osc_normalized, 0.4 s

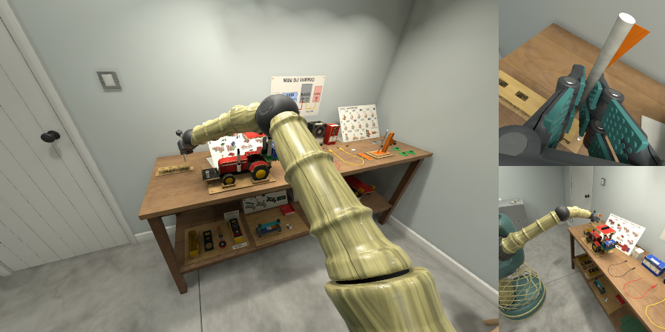R 1108 51 135, 78 29 -56, 33 -94 -3, 6. Base. Head -19 30. Camera 135 -30 549, 82 -28 -51, -33 -95 0

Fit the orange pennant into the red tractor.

[-0.003, 0.009, 0.011, 0.000, 0.000, 0.000, 0.92, 0.000, 0.000, 0.000, 0.000, 0.000]
